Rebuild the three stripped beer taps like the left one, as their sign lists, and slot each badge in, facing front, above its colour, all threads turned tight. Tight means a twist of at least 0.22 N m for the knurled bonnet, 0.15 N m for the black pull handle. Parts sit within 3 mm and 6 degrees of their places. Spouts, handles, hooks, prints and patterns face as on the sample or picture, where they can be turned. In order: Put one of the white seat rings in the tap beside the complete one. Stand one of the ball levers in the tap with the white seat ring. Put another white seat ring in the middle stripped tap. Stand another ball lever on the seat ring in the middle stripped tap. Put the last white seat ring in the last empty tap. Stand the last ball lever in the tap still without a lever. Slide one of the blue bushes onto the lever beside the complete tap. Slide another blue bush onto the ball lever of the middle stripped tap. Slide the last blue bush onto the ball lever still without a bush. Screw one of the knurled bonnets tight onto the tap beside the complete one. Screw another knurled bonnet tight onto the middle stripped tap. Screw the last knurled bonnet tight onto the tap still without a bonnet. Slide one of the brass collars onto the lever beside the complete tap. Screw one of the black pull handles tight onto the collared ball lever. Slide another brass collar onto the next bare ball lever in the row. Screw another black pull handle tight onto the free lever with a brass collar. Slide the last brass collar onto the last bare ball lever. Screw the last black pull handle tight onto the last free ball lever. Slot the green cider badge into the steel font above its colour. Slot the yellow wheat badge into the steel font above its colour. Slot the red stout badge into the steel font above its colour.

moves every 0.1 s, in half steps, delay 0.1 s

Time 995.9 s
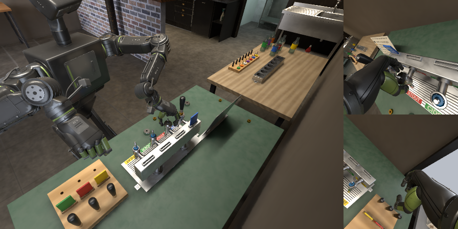C543 R446613326500600500585500448015t517526606i517568608m506543574r490541566l478539559e357592317 L502655398500600499403500475046t515484625i524423626m506423625r490460566l478460560e489585465

L495500504502390503500t500500499i500506500m500505500e465530423
L497500505501408502500i500506500m500505500e467510439
L497498502500450500500t501496499i499502499m500501499
Lt501489499i499504499m500503499r500500498l501500498
Lt501483497i498507498m500507497r500500497
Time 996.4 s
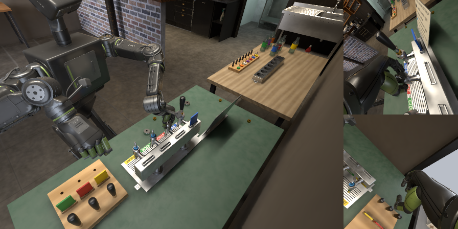C543 R447613326500600500585500448015t517526606i517568608m506543574r490541566l478539559e358592317 L502655398500600500455500411037t515481624i524430626m506428626r490460566l478460560e481590449

Lt501483497i499510498m500509498r500500497l501500497
L498498504500518500500i498511497m500510497r500500497
L500498503500560500500r500500497l500500498
L500498503499596498500t500486497i498510498m500508498r500500497l500500498e524464553
L500496503499610498500t499488497i499508498m500506498r500500497l500500498
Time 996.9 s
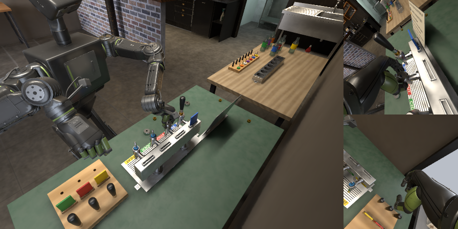C543 R446613326500600500585500448015t517526606i517568608m506543574r490541566l478539559e357592317 L501655398500600500439500421034t516478624i524430625m506429625r490460562l479460556e483588451

L501496502499612498500t500486497i499509498m500507498r500499497l501499498
L503496500499610498500t500484497m500508498l500499498e526478581
L502496503499608498500t500482496i499509498m500508497r500499498l500499498
L502496503499610498500l500499498e518488590
L504494502499608498500r500499498
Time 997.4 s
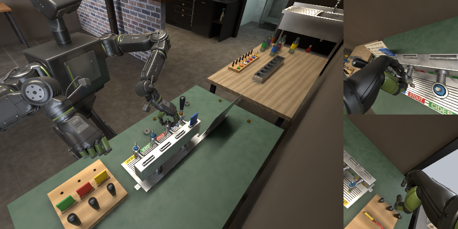C543 R446613326500600500585500448015t517526606i517568608m506543574r490541566l478539559e358592317 L501655398500600500401500514034t515479624i524431625m506430625r490459558l479459553e490581473

L504494502499604498500
L504496502499598498500t500487498i499506499m500505499e500488556
L505496503499580498500t500496500i500502500m500501500r500500501e494472528
L505494503499562498500t500501500i500499500m500499500r500501501
L504496502500556500500t499503500i500497500m500497500
